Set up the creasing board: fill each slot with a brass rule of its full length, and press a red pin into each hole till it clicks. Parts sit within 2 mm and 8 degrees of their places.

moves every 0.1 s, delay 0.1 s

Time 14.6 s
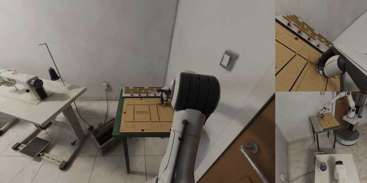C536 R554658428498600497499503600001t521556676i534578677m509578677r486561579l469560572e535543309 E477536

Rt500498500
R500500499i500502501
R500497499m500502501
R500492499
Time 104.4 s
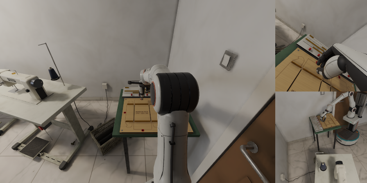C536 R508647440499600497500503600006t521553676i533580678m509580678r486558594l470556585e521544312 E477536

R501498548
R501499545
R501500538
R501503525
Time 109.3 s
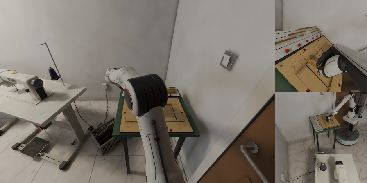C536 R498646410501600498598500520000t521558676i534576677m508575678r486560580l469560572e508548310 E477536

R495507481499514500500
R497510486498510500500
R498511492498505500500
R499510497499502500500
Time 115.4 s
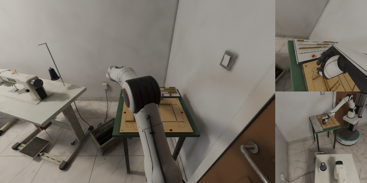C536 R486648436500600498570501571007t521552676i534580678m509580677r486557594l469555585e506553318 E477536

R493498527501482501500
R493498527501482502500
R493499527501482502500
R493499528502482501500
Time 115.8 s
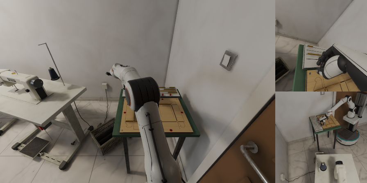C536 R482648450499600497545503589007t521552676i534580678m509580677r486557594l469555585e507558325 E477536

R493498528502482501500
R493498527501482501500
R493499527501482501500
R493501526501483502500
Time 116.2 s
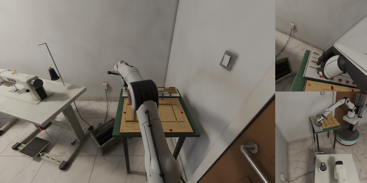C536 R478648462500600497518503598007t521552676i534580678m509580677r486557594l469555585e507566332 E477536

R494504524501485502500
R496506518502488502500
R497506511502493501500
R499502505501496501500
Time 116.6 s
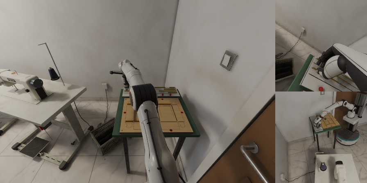C536 R476651470500600497500503600007t521552676i534580678m509580677r486557594l469555585e508574339 E477536

R500500501
hold
hold
hold
B506498500
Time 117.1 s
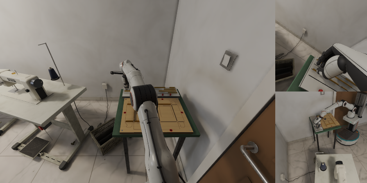C536 R476651471499600497499503600007t521552676i534580678m509580677r486557594l469555585e509574339 E477536

B517493500
B527488500
B527488501
B516493501
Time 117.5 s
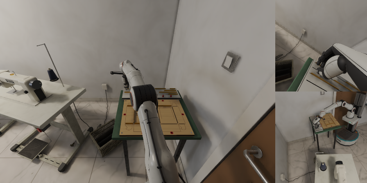C536 R472655477499600498500502600007t521552676i534580678m509580677r486557594l469555585e504578346 E477536

hold
hold
hold
hold
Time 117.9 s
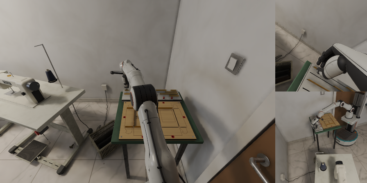C536 R472652475499600498499502600007t521552676i534580678m509581677r486557594l469555585e505575344 E477536

hold
hold
hold
R501505499
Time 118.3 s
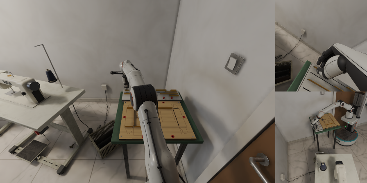C536 R472653476499600497499503600007t521552676i534581678m509581677r486557594l469555585e505576344 E477536

R501512500
R501513500
R501510499
R501506499
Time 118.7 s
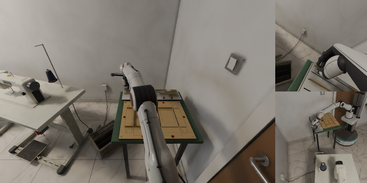C536 R472658476499600497499503600007t521552676i534581678m509581677r486557594l469555585e505577345 E477536

R500503499
hold
Rt501500500
hold
Rt501501500i500500501
Rt501503500i500499500m500498500
Rt501505500i500496500m500496500
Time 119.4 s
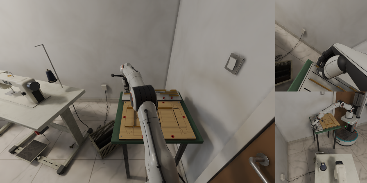C536 R471659476499600498498502600007t521552676i534580678m509580677r486557594l469555585e504578345 E477536

Ri500496500m500496500
Rt500505500i500496500m500496500
Rm500499500
Rt501508498i499498499m500498499r500500498l501500499
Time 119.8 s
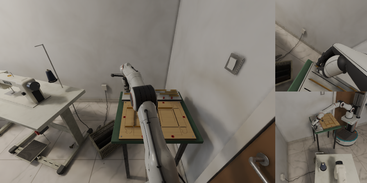C536 R470659476499600498498502600000t521555677i534576678m509576678r486557594l469555585e504578345 E477536

Rt502514495i498495498m499495497r500500496l501501496
Rt502519493i498493497m499492496r500500496
Ri498492497r500500496l501501496
Rt502518494i498491497m499491497r500500496l501501496
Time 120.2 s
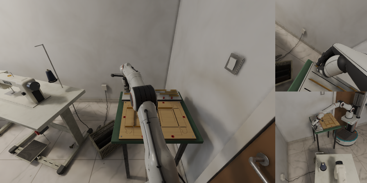C536 R470659476499600498498502600000t521557676i533576678m509576677r486557590l470556580e504578345 E477536

R501501499m499492496r499500496
R501497499r499501496l500501497
R501492498m500492496r500501496l500501497
R501482498
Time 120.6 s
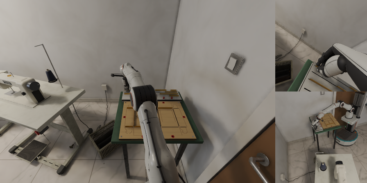C536 R472658476499600497499503600000t521557677i533575678m508575677r486557585l470558577e505577345 E477536

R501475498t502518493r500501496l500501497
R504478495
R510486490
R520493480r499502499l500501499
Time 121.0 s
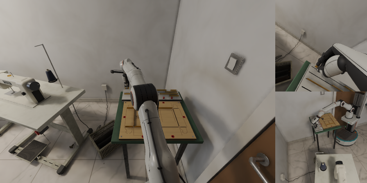C536 R474649474499600498499502600000t521557676i533575678m509575677r486558581l469559573e506572342 E477536

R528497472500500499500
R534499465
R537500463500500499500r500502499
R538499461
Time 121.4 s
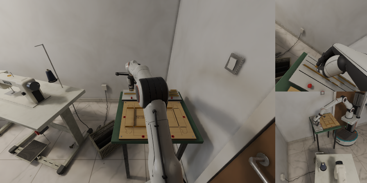C536 R488648460500600499499501600000t521558676i533575678m509575677r486560580l469560573e513557329 E477536

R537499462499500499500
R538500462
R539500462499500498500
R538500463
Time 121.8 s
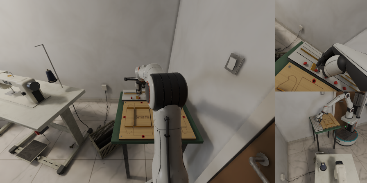C536 R502649445501600499498501600000t521561675i533573677m509573676r486561580l469560572e517549317 E477536

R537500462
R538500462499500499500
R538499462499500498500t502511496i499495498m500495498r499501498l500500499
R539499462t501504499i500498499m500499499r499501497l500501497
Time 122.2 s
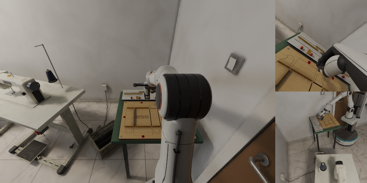C536 R518649429502600500498500600000t521561675i533574677m509573676r486561579l469560572e522543303 E477536

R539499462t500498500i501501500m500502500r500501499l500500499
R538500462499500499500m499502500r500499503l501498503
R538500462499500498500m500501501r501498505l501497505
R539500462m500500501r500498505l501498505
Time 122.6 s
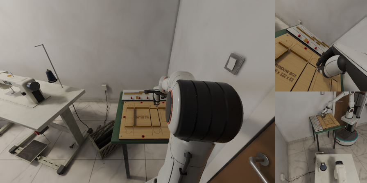C536 R538649410504600500499500600000t521559675i534575677m508575677r486560581l469558574e525538286 E477536

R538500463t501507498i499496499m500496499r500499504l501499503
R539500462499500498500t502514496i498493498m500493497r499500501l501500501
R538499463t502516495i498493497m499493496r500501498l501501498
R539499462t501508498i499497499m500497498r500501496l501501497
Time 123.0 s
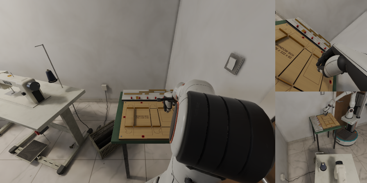C536 R552649396505600501499499600000t522562675i534574677m509574677r486560584l469557576e524537277 E477536

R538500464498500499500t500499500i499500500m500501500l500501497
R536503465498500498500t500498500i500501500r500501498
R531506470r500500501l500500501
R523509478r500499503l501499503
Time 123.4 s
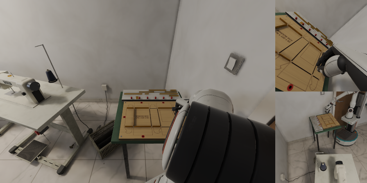C536 R568650381506600501499499600000t521560675i534575678m509575677r486561580l469559573e521537270 E477536

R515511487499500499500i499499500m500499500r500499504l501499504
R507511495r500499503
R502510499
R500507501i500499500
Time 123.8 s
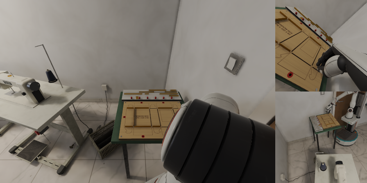C536 R574655376507600500499500600000t521560675i533575678m509574677r486559585l469558577e522537272 E477536

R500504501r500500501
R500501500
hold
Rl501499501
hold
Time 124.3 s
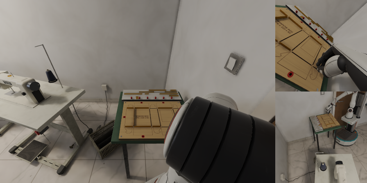C536 R574657376507600500499500600000t521560675i533575678m509574677r486559586l469557577e522537272 E477536

R500498500
R500493500t500497501i500502500m500503500r500499502l500500502
R500487500t500491501i500508500m500509500r500498504
R500484500t500487501i501512500m500512500r500497505l500500504
R499485500i500510500m500509501r500498504
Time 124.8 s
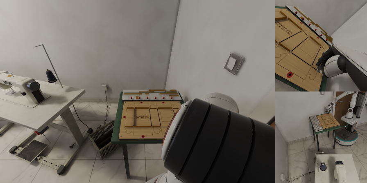C536 R574653376507600500499500600004t521554676i533579678m509580677r486557589l469557580e520537270 E477536

R495491504r500500503
R490497510l500500502
R481500519499500501500r499501502
R472500527l501499501
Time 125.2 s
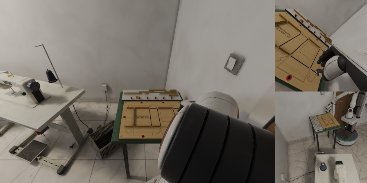C536 R571650379507600499499501600019t521546676i533587678m509587678r486557593l469556583e521537270 E477536

R465500533500500501500l501499501
R462499536501500502500
R461499537501501502500
R462499537
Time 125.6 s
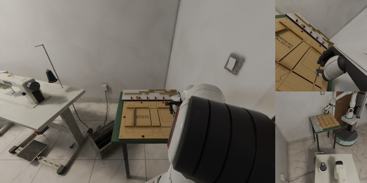C536 R555650394505600498499502600019t521546676i533587678m509587678r486557594l470556584e524537277 E477536

R462499537501500502500
R461499538501500502500
R461499537501500502500
R462499536501501502500
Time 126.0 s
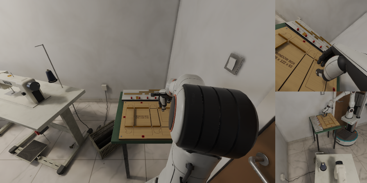C536 R541650408504600497500503600019t521546676i533587678m509587678r486557594l470556584e525538285 E477536

R462499536500501503500
R462499536
R462499537501500502500
R462499537
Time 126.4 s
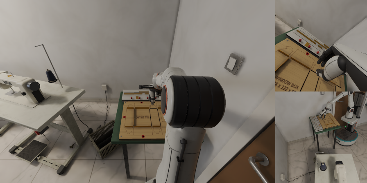C536 R521650426501600496501504600019t521546676i533587678m509587678r486557594l470556584e523542302 E477536

R462499537501501502500
R463499536501501502500
R466503533501500502500
R469506530501500502500
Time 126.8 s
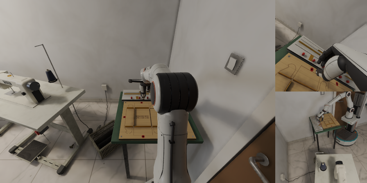C536 R507650440500600496502504600019t521546676i533587678m509587678r486557594l470556584e520547313 E477536

R478507521
R487506512
R496503505
R500500501
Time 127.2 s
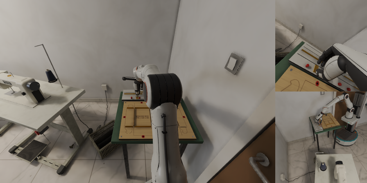C536 R500649448499600495503505600019t521546676i533587678m509587678r486557594l470556584e518549320 E477536

hold
hold
R500500499
R500502499501499500500
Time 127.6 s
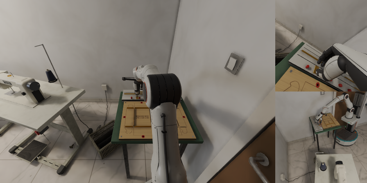C536 R496653450498600496502504600019t521546676i533587678m509587678r486557594l470556584e516553322 E477536

R500504499502498500500
R500505499502497500500
R500504499
R501504499
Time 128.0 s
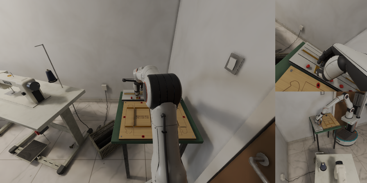C536 R496655451498600498499502600019t521546676i533587678m509587678r486557594l470556584e516553322 E477536

R501505499
R500504499
R500502499
R500502499
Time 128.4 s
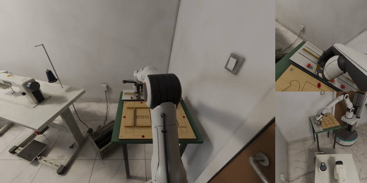C536 R496657450498600498499502600019t521546676i533587678m509587678r486557594l470556584e516553323 E477536

R501502499
R500502499
R500501499
R500502499
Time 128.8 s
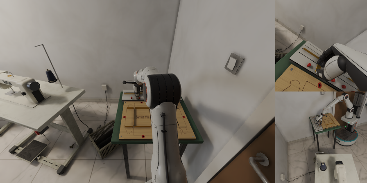C536 R496659450498600498499502600019t521546676i533587678m509587678r486557594l470556584e516553323 E477536

R501499499
Rt500499501
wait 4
Rt500507500i500496501m500495500
R500499499
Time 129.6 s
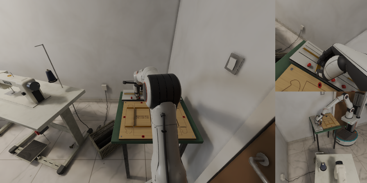C536 R496659450498600498499502600020t521546677i533587678m509587678r486557594l470556584e516553323 E477536

R500500499t500502500i500495500m500499500
Rt500502499i500493500
Ri500493500
Ri500493499
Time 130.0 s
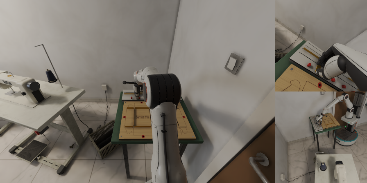C536 R496659450498600498499502600014t521547678i534579679m509586679r486557594l470556584e516553323 E477536

Rt501506499i500498499m500497499
Rt501508498i499498498m500496498r500501497l500500497
Rr500500496
Rr500500496l501500496
